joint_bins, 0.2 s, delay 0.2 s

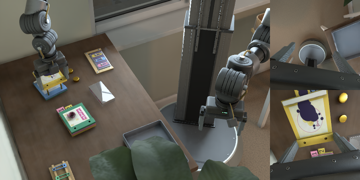R joints 9 67 -46 80 -52 -17 -138, 303 -581 77, 0 0 -100, -69 72 0, 99. L joints 21 -8 -26 83 10 -106 18, 508 64 179, 0 0 -100, 0 -100 0, 110. Torso joints 945. Base. Camera 1330 -50 1181, -68 -13 -72, -19 98 -1

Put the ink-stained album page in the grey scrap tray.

131 111 141 138 108 105 213 212 128 128 128 128 128 128 128 255 128 128 128 128
